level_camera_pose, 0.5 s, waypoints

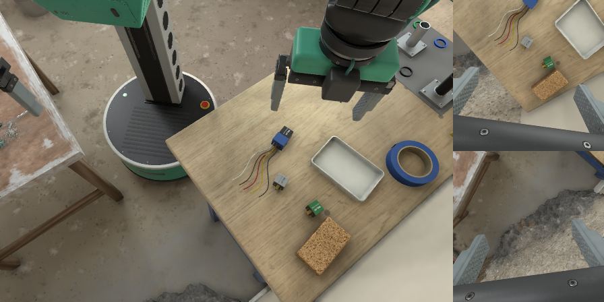R -365 403 267, 0 100 0, 99 0 -15, 96. L 132 364 236, 0 100 0, 99 0 -15, 110. Camera 1526, 0 91 41, 100 0 0
R409601317500600500599500485096 L533591309500600500599500485110

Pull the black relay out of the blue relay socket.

R422606320508599510595495470062 L533591309500600500581500559110
